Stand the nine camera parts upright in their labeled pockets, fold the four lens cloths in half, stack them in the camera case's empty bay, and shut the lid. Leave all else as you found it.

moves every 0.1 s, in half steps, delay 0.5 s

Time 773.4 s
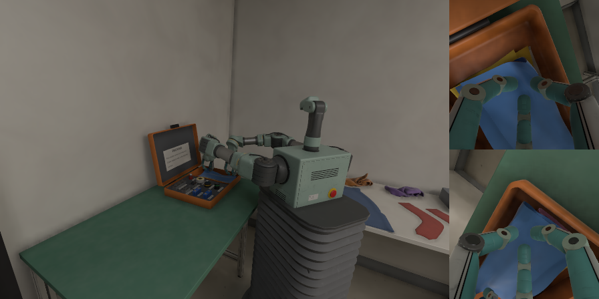C516 R519640583500598519463518409018t500483647i515509647m485509647e588574558 L477640600494596529537475590019t500517647i515491646m485491647e484573512

R500460492494500503500 L500458492496500502500
R500462492494500503500 L500460492
R501462493494498503500 L501460490
R501462493 L501464490499498501500
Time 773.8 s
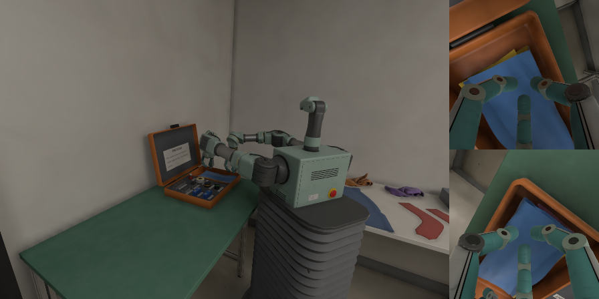C516 R518634582499599516463515408018t500483647i515509647m485509647e588571558 L477634599494596527537477590019t500517647i515491646m485491647e484570513

R503466491496500502500 L501468490
R501470493496500502500 L501470493499498501500
R501476493496500502500 L501474493497500500500
R503480494 L501480496
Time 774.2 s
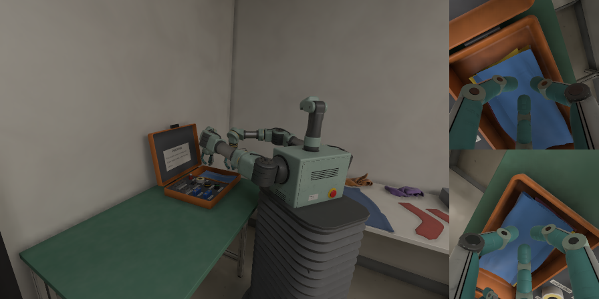C516 R518629581498599513462511408018t500483647i515509647m485509647e589567558 L476629598494597525537479590019t500517647i515491646m485491647e485566512

R504484496 L501484496499500501500
L504488496
hold
hold
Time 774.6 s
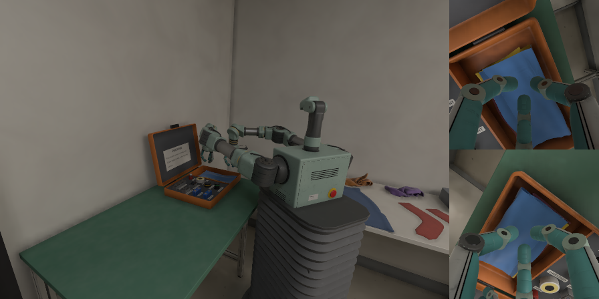C516 R517623580497599511463509408018t500483647i515509647m485509647e589564557 L476623597493597525536479591019t500517647i515491646m485491647e485562512

hold
R504496498 L503496497
R504486498e491498495 L503486497e510496510
R503470497e491482495 L503470497e510482510
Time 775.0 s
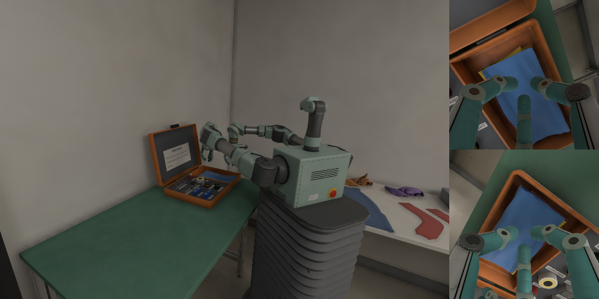C516 R517620580496599510463508407018t500483647i515509647m485509647e588563557 L476621597492597524536481591019t500517647i515491646m485491647e486561512

R503452497e491464495 L504450498e510464510
R503442497e491452495 L504442496e509454511
R506444497e493452496 L504444496e509454511
R506460497e493464496 L504460496e506464511
Le506482508
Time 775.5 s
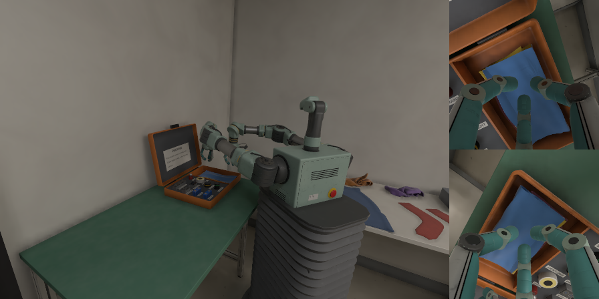C516 R517620580496599510463508407018t500483647i515509647m485509647e588563557 L475620597492597524536481591019t500517647i515491646m485491647e486561512

R504492498
hold
hold
hold
